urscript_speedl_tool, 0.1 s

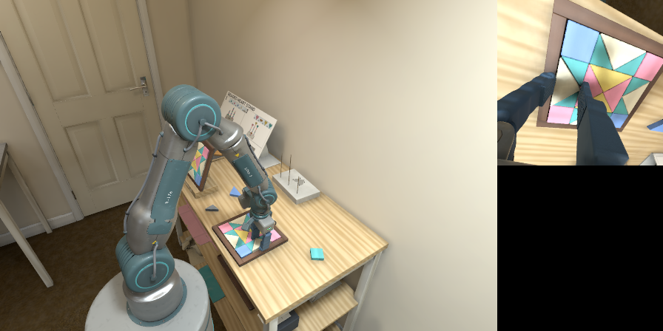R 17 807 738, -8 99 14, -53 -17 83, 41. Base. Camera 840, -1 55 84, 100 1 0

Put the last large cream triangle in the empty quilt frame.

speedl(in_tool([0.000, 0.000, 0.000, 0.00, 0.00, 0.00]), a=5)
rq_move(110)
set_base([0.000, 0.000, 0.00])
